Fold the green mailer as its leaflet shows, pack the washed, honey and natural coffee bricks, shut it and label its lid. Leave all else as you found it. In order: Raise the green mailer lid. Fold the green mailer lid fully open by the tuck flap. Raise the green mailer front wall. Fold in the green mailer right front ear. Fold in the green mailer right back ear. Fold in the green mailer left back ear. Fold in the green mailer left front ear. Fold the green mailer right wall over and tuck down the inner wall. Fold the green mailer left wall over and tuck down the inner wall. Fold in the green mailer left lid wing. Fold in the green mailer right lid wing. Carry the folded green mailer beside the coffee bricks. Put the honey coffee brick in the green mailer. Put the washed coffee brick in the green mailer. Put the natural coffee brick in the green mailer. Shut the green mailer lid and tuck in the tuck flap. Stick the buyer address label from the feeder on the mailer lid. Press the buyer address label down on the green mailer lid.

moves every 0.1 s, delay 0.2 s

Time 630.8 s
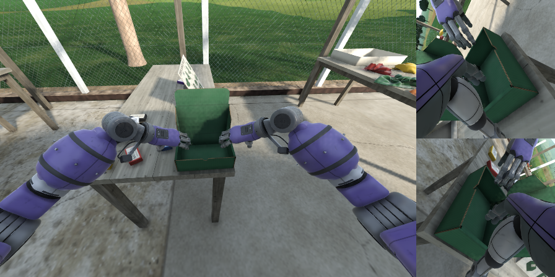C543 R530601344500591541400497508096t515489623i521603625m504605625r487604621e592576266 L465602340494591542402503482096t515511623i521396624m504395625r487395622e402575261 E500543

R517492490492518504500i500507496 L486492490493484495500t501502498
R518493489493518504500i500505497 L485493489493484496500t502501499
R519495487493518503500t500500499 L485494488493484496500t502500500
R520497485493519503500e512501484 L484495487494483496500t501500500
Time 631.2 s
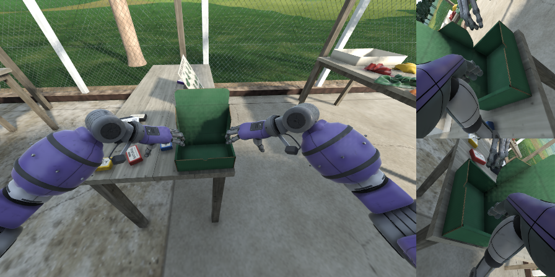C543 R537597339504596529406493534096t515479619i521613621m504615620r487616617e597575262 L459598335493595530409507458096t515522618i521385619m504385620r487384617e398574257 E500543

R519499483494518502500 L483497487494483497500t498499500
R520499482494518502500 L482498486494483497500
R521499482494519502500 L482499485494483497500
R522500482494519502500 L481500484494483497500
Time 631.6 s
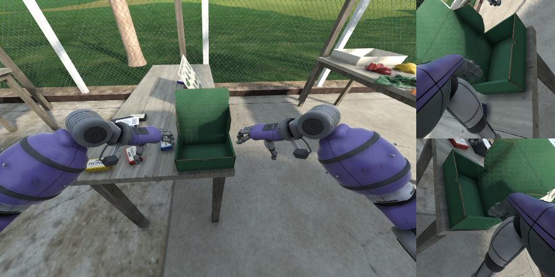C543 R545596332506598518419494559096t515479618i521613621m504615620r487616616e603575255 L452596330492598519423506436096t517521618i521385619m504385620r487384617e393572251 E500543

R521500482495519502500 L481500485494483498500e491496484
R521500482495519502500 L481500484494483498500
R522501481494519502500 L481500484494482498500
R522501481494518502500 L481500484494483497500
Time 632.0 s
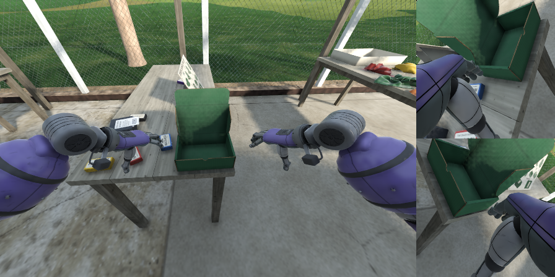C543 R554595325506599509439497579096t515479618i521613621m504615620r487616616e609573246 L445596323493599509442503419096t515521618i521385619m504385620r487384617e389570244 E500543

R521500482494518502500 L481500485494483497500
R521500482494519502500 L481500484494483498500
R520500483494518502500 L482500485494484498500
R513500489496511501500 L489500491497490499500
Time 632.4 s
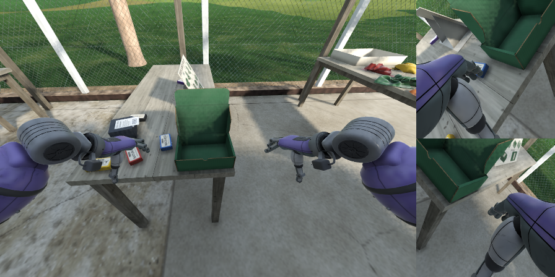C543 R564596316504600499463502593096t515479618i521613621m504615620r487616616e614570238 L436596316496600499465498407096t515521618i521385619m504385620r487384617e384566237 E500543

hold
L500501500
hold
hold
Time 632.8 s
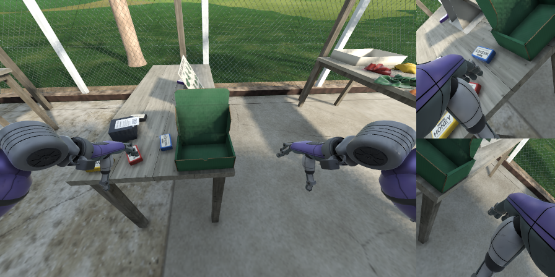C543 R569596311501600493480507598096t515479618i521613621m504615620r487616616e617567233 L432596311498600494480493402096t515521618i521385619m504385620r487384617e382563233 E500543

B500502500
B500505500
B501509501
B501512501
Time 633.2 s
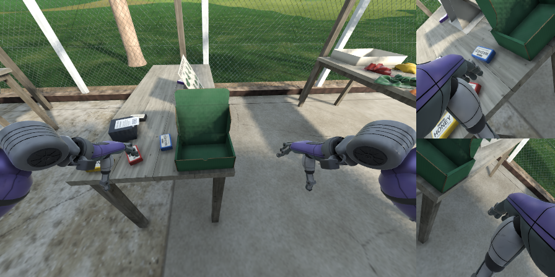C543 R569596311501600493479507598096t515479618i521613621m504615620r487616616e617567233 L432596311498600494479493402096t515521618i521385619m504385620r487384617e382563233 E500543

B502515502
B502518502
B502522502
B502525502
